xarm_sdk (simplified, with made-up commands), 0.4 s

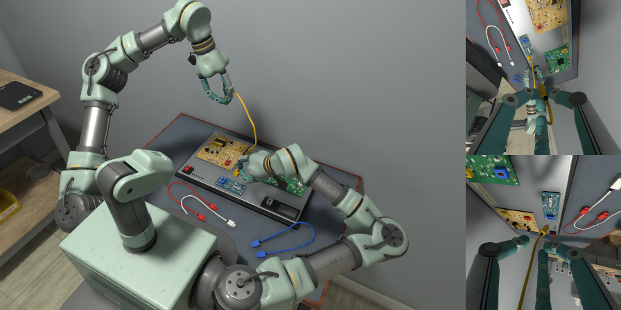R 440 -32 1013, 24 68 -69, -89 45 14, 18, tips 0 -34 147, 8 4 147, -7 4 147. L 488 57 1230, 8 -36 -93, 98 21 0, 5, tips 0 12 148, 6 -8 146, -6 -8 146. Base. Camera -172 -312 1744, 63 33 -71, 47 -88 1
right.set_servo_cartesian([440.0, -32.0, 1013.4, 168.9, 45.1, -124.6])
right.set_gripper_position(105)
right.move_thumb(0.0, -33.8, 147.1)
right.move_index(7.7, 4.1, 146.6)
right.move_middle(-7.0, 3.6, 146.9)
left.set_servo_cartesian([487.5, 56.9, 1230.2, 179.7, 21.5, 101.7])
left.set_gripper_position(32)
left.move_thumb(0.0, 11.8, 147.8)
left.move_index(6.5, -8.1, 146.2)
left.move_middle(-5.6, -8.1, 145.9)
base.move(0.0, 0.0, 0.0)

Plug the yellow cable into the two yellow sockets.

right.set_servo_cartesian([470.1, -29.8, 1011.7, 169.6, 45.6, -117.0])
right.set_gripper_position(100)
right.move_thumb(0.0, -34.1, 147.1)
right.move_index(7.0, 3.8, 146.7)
right.move_middle(-6.6, 3.5, 146.8)
left.set_servo_cartesian([527.5, 62.4, 1236.2, 179.4, 21.8, 118.9])
left.set_gripper_position(175)
left.move_thumb(0.0, -27.0, 116.4)
left.move_index(-7.6, 19.4, 128.0)
left.move_middle(8.0, 19.5, 128.0)
base.move(-0.1, 0.1, 0.0)
